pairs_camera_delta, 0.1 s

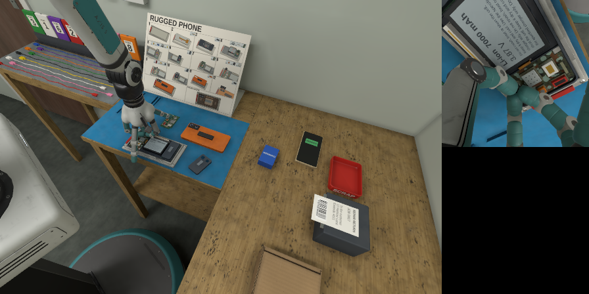R -266 -44 760, -5 62 78, -93 -32 20, 3, tips 0 -10 133, 113 -37 129, 6 8 135, -6 7 135, -109 -35 132. Base. Camera 604, 4 -62 -79

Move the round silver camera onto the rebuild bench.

position x=+0 y=+0 z=+0 rotation rx=+0.0 ry=+0.1 rz=+0.1 grip=-3 thumb thumb_x=+0 thumb_y=+4 thumb_z=-3 index index_x=-6 index_y=+2 index_z=+5 middle middle_x=-2 middle_y=-2 middle_z=-4 ring ring_x=+2 ring_y=-1 ring_z=-4 little little_x=+1 little_y=+1 little_z=+1 | base forward=+0 left=+0 turn_left=+0.0
